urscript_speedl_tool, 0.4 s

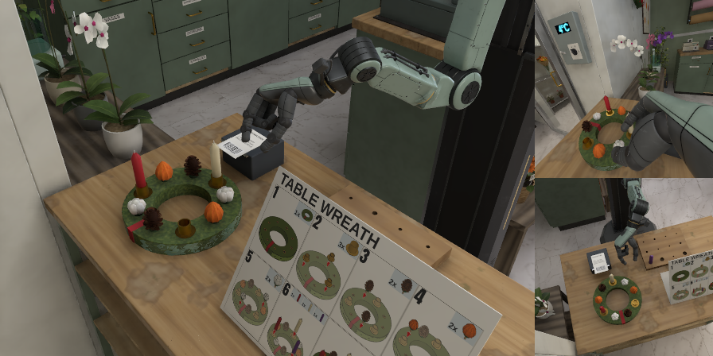R -30 610 918, -46 74 -49, -72 1 69, 19, tips 20 29 149, 20 83 150, 8 52 87, -13 48 80. Camera 810, -1 61 79, 100 1 0

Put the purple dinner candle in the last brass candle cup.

speedl(in_tool([-0.056, -0.223, 0.017, 0.12, 0.00, -0.17]), a=5)
rq_move(212)
set_thumb([0.000, 0.000, 0.000])
set_index([-0.002, 0.001, 0.000])
set_middle([-0.001, 0.000, 0.002])
set_ring([0.000, 0.000, 0.000])
